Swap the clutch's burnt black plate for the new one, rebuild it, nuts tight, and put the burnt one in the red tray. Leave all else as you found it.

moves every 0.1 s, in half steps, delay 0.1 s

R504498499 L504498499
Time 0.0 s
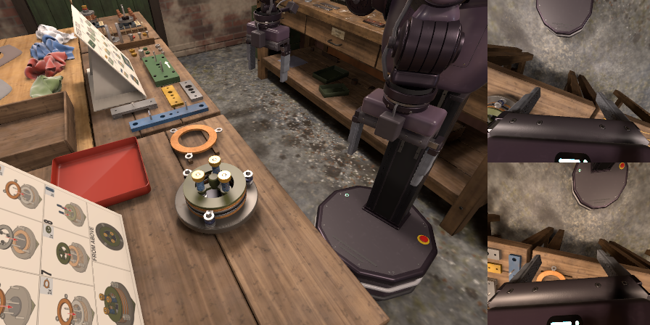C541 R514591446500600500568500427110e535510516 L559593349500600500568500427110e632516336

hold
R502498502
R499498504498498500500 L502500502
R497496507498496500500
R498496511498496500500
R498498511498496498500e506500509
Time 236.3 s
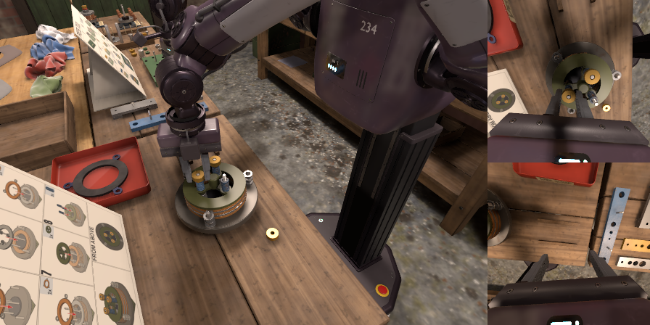C541 R458594434500600500441500581080e493517499 L472607361500600500595500532025e536501331

hold
hold
hold
L504498499500516500500
L502498500500530500500e496504501
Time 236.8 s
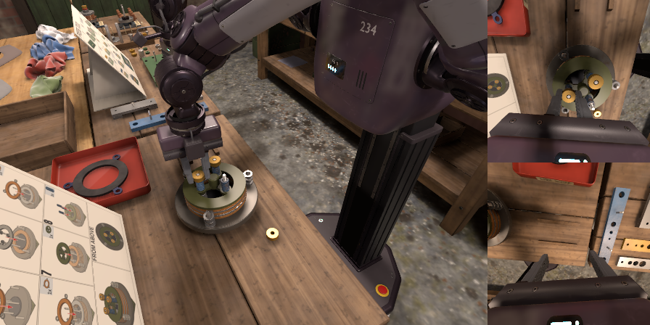C541 R458594434500600500441500581080e493517499 L472607361500600500595500530025e536501331

L502500502502538502500
L502500500502536502500
L504500499500528500500
L504498499498518500500
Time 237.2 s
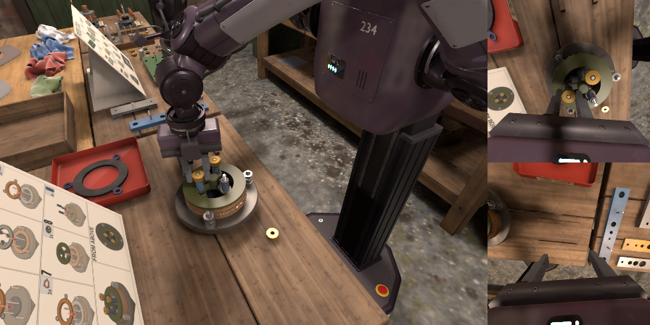C541 R458594434500600500441500581080e493517499 L472607361500600500600500507026e536501331

L504498499500514500500
L504498499500514500500e495508497
L504498499500514500500
L504498499500514500500
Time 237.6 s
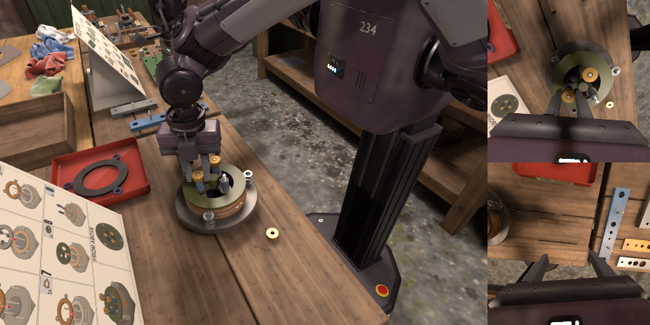C541 R458594434500600500441500581080e493517499 L472607361500600500600500497026e536501331

L504498499500522500500e494506499
L504498499500530500500
L504500499500534500500
L504500499500534500500
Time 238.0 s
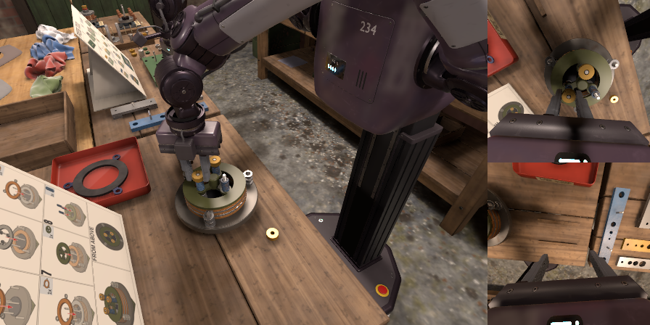C541 R458594434500600500441500581080e493517499 L472607361500600500597500477025e536501331

L504498499500534500500e496504503
L504498499500534500500
L504498497500534500500e496504501
L504498499500536500500
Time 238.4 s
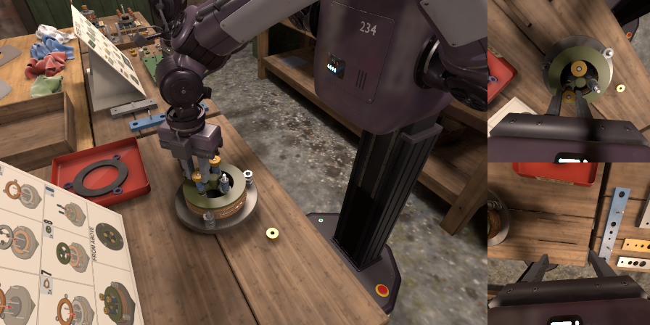C541 R458594434500600500441500581080e493517499 L472607361500600500589500454025e536501331

L504498499500494500500
hold
hold
hold
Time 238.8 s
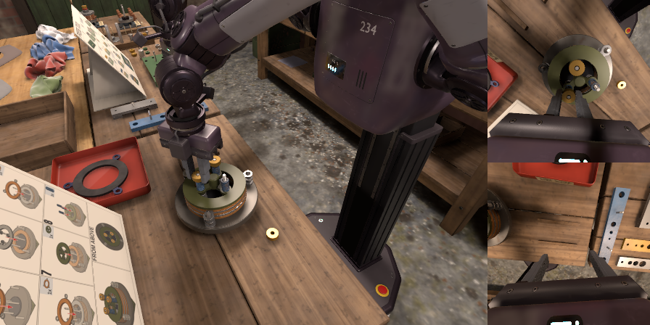C541 R458594434500600500441500581080e493517499 L472607361500600500590500457025e536501331

hold
L504498499500502500516
hold
hold
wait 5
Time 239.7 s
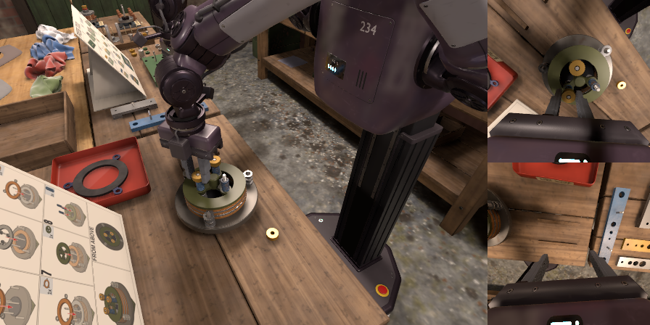C541 R458594434500600500441500581080e493517499 L472607361500600500590500456040e536501331

hold
hold
L502480498
L505460497500496500500
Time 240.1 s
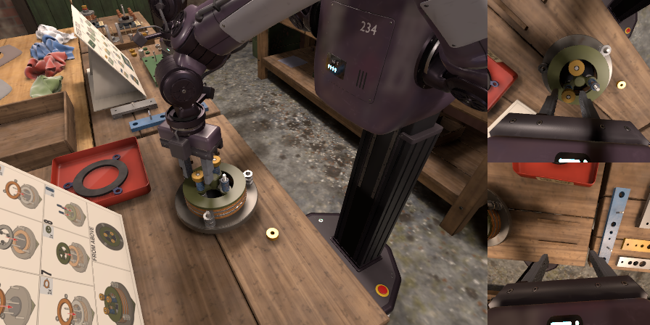C541 R458594434500600500441500581080e493517499 L472604361500600500590500456041e537501331

L513462493500480502500
L526476487500462500500
L539488480500438500500e518496466
L550496474500416500500e523502451
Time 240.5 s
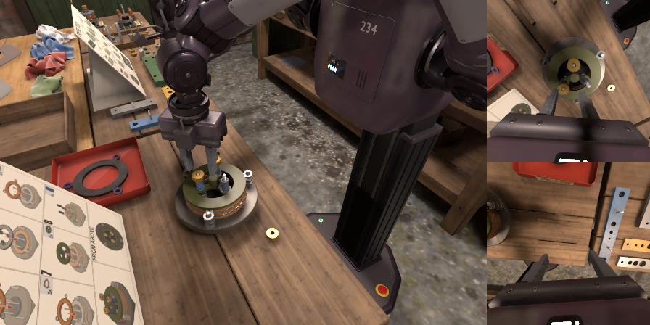C541 R458594434500600500441500581080e493517499 L477600358500600500599500484041e541498326

L557498470500404500500e525510442
L559498468500398500500e529514439
L559498468500398500500e529516441
L561500469500398500500e531516443
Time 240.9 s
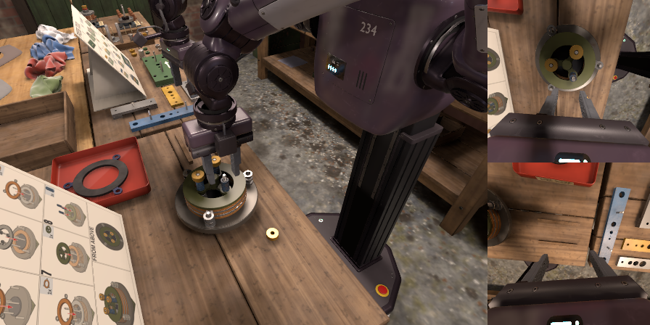C541 R458594434500600500441500581080e493517499 L489599351500600500582500557041e549500312

L561500469500398500500e534518446
L559500468500398500500e535520448
L557506470502398500500e533522453
L554518473502398500500e528526458
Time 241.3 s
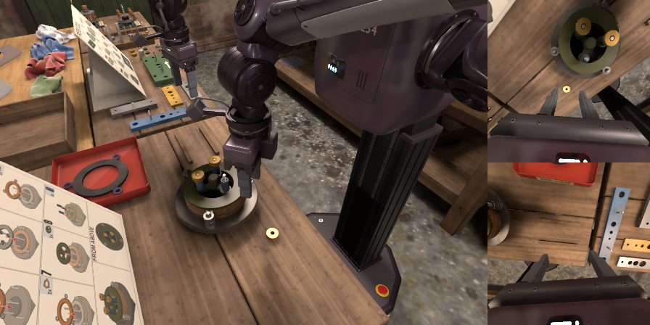C541 R458594434500600500441500581080e493517499 L502600345499600500517500599041e557504300

L544544477500402498500e511536465
L533568483500408498500e493546473
L518584490500424500500e478550480
L509588496500442500500
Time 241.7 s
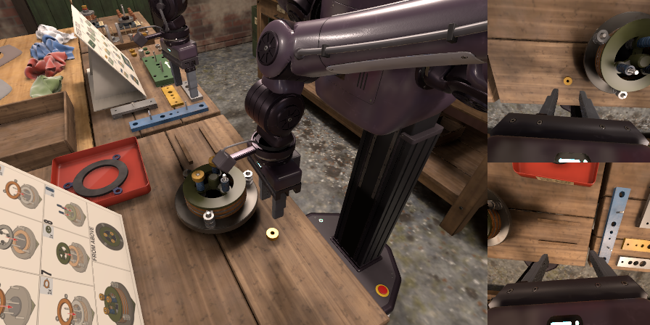C541 R458594434500600500441500581080e493517499 L509614341500600500450500587041e557514293

L506572499500458500500
L502548500500472500500
L502522500
L502504502500498502500
